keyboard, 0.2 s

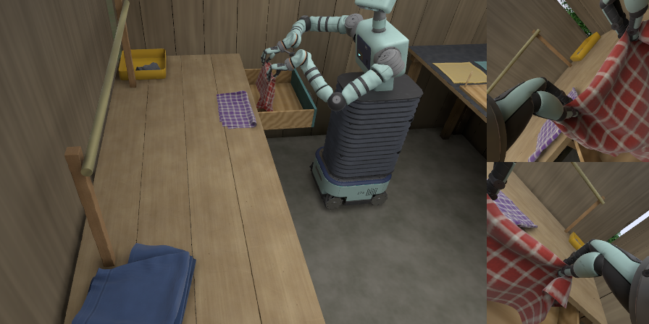R 153 983 1986, -36 93 -5, -92 -37 -13, 0, tips 14 36 106, 18 45 106, 3 39 106. L 179 987 1820, -35 94 1, 94 35 -3, 0, tips 13 -31 106, 18 -43 106, 3 -43 106. Base. Camera 1893, 2 66 75, 100 -4 0

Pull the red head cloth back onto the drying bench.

R> d2 r25 j2 L> d2 r25 j2
